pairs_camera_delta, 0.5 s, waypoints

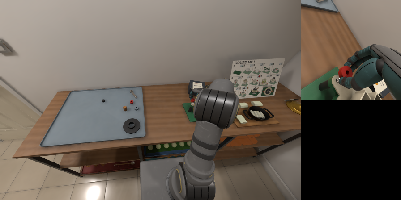R 281 -2 717, -2 68 73, -45 -66 60, 20, tips 13 23 105, 21 56 105, 6 54 105. Base. Head -6 47. Camera 661, 0 -68 -73

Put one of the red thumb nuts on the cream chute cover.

position x=+9 y=+2 z=+1 rotation rx=+0.0 ry=+0.7 rz=+0.5 grip=-14 thumb thumb_x=+1 thumb_y=+13 thumb_z=-3 index index_x=-1 index_y=-7 index_z=-2 middle middle_x=+0 middle_y=-6 middle_z=-2 | base forward=+0 left=-1 turn_left=+0.0 | head pan=-0.1 tilt=+0.0
